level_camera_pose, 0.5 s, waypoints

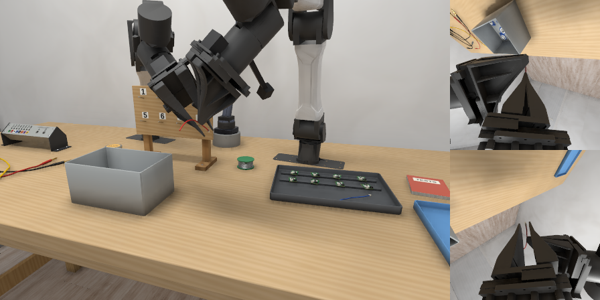R -37 113 508, 52 60 -61, 82 -54 17, 16. L -37 91 482, -68 73 -9, 49 36 -79, 0. Camera 1117, 0 29 96, 100 1 0
R491528377552560439582446517016 L491523371432573491549536421000

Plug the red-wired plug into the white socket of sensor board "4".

R491528377551559438582444513016 L491523371434575491550534420000
